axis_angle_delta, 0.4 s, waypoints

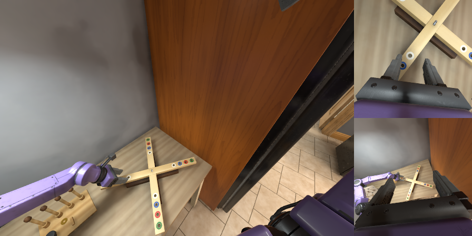R 344 -275 1607, 67 42 -61, 43 -89 -15, 94. L 499 160 932, 22 -45 -87, -90 -44 1, 53. Base. Camera 132 -26 1564, 74 -24 -63, -31 -95 0

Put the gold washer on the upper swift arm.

right position: 0.0 0.0 0.0
left position: -1.6 7.4 -0.3; rotation: 0.20 0.17 0.97 28.6; gripper: 5.1
base: 0.0 0.0 0.0
